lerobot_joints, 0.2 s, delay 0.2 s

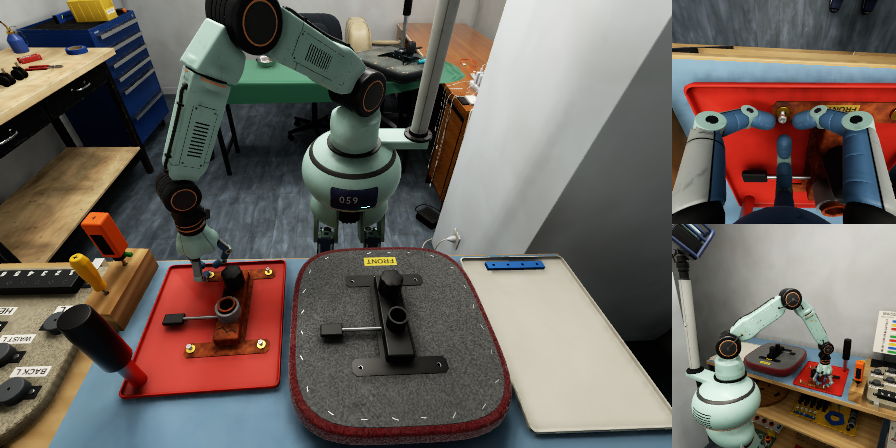R joints 47 48 99 8 29 -117, 342 -387 32, 1 -1 -100, 45 89 0, 22, tips 0 -19 132, 17 9 133, -16 10 132. Torso joints 312. Base. Camera 866 -80 679, -73 2 -68, 2 100 1
{"j1.pos": 47.2, "j2.pos": 48.1, "j3.pos": 98.8, "j4.pos": 7.5, "j5.pos": 29.3, "j6.pos": -116.7, "grip.pos": 16, "thumb_x.pos": 0.0, "thumb_y.pos": -19.1, "thumb_z.pos": 132.5, "index_x.pos": 16.6, "index_y.pos": 9.5, "index_z.pos": 132.8, "middle_x.pos": -16.4, "middle_y.pos": 9.8, "middle_z.pos": 132.4, "t1.pos": 312.3, "forward.pos": 0.0, "left.pos": 0.0, "turn_left.pos": 0.0}

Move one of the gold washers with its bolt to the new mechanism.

{"j1.pos": 47.1, "j2.pos": 50.7, "j3.pos": 98.0, "j4.pos": 7.6, "j5.pos": 27.5, "j6.pos": -116.8, "grip.pos": 15, "thumb_x.pos": 0.0, "thumb_y.pos": -19.0, "thumb_z.pos": 132.5, "index_x.pos": 17.0, "index_y.pos": 9.6, "index_z.pos": 132.0, "middle_x.pos": -16.9, "middle_y.pos": 9.9, "middle_z.pos": 132.1, "t1.pos": 312.2, "forward.pos": 0.0, "left.pos": -0.1, "turn_left.pos": 0.0}
